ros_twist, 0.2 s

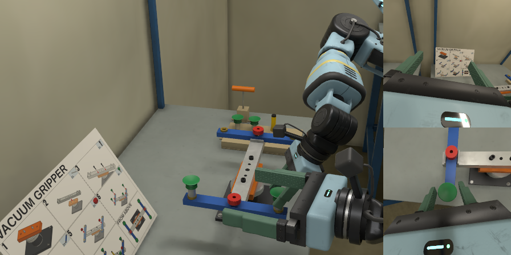R 475 25 182, 50 14 -85, 28 -96 0, 54. L 472 370 436, 98 -15 -8, -16 -98 -9, 110. Base. Camera 373 870 825, 29 -83 -48, -95 -31 -5

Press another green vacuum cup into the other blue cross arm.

right_twist: {linear: {x: 0.000, y: 0.000, z: 0.010}, angular: {x: 0.00, y: 0.00, z: 0.00}}
right_gripper: {position: 0.054}
left_twist: {linear: {x: 0.000, y: 0.000, z: 0.000}, angular: {x: 0.00, y: 0.00, z: 0.00}}
left_gripper: {position: 0.110}
cmd_vel: {linear: {x: 0.000, y: 0.000}, angular: {z: 0.00}}
